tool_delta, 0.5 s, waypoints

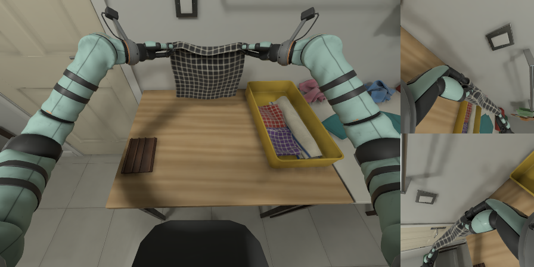R 137 214 498, -98 -10 17, 7 64 76, 0, tips 13 43 101, 19 45 106, 7 46 107. L -90 213 499, 98 -9 16, 6 -64 -76, 0, tips 13 -41 101, 18 -46 105, 3 -41 102. Base. Head 0 46. Camera 549, 0 81 59, 100 0 0

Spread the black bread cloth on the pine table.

R457552496494493504500t504524485i497477488m497487492 L457448496505493495500t504477486i499520490m501504497 B500500500
